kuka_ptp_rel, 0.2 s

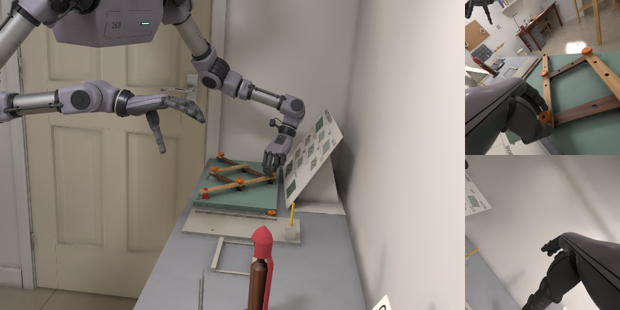R joints -35 30 140 -161 20 168, 351 -149 346, 70 8 -71, 60 48 64, 96, tips 15 -12 123, 26 105 124, 5 106 125, -16 106 122, -40 102 103. L joints 6 37 65 71 -91 -114, 329 473 65, -1 1 -100, 10 100 1, 23, tips 15 -27 124, 22 -66 125, 5 -66 125, -12 -43 55, -28 -40 51. Torso joints 579. Base. Camera 1007 -1144 690, -44 84 -31, 88 48 6

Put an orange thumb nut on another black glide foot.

R: PTP_REL {A1 0.01, A2 0.06, A3 0.03, A4 -0.10, A5 0.01, A6 0.14}
L: PTP_REL {A1 -10.39, A2 4.35, A3 9.25, A4 8.02, A5 18.25, A6 20.09}
L: GRIP(29.3)
L: SET_thumb({thumb_x 0.0, thumb_y 2.2, thumb_z -0.2})
L: SET_index({index_x 0.0, index_y -3.2, index_z 0.3})
L: SET_middle({middle_x 0.0, middle_y -2.5, middle_z -0.1})
